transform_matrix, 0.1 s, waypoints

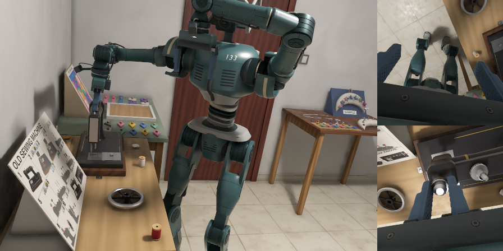R 400 -367 268, 7 -7 -99, -77 -64 -1, 23. L 414 44 486, 0 0 -100, 0 -100 0, 110. Base. Camera 1323 478 641, -86 -40 -32, -46 88 13
right matrix: 0.639 -0.766 0.069 0.400 -0.762 -0.643 -0.073 -0.367 0.101 -0.006 -0.995 0.268; gripper: 0.023
left matrix: 1.000 0.000 0.000 0.414 0.000 -1.000 0.000 0.044 0.000 0.000 -1.000 0.486; gripper: 0.110
base: 0.000 0.000 0.000

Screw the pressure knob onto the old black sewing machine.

right matrix: 0.634 -0.770 0.069 0.400 -0.767 -0.638 -0.074 -0.367 0.101 -0.006 -0.995 0.262; gripper: 0.012
left matrix: 1.000 0.000 0.000 0.415 0.000 -1.000 0.000 0.044 0.000 0.000 -1.000 0.485
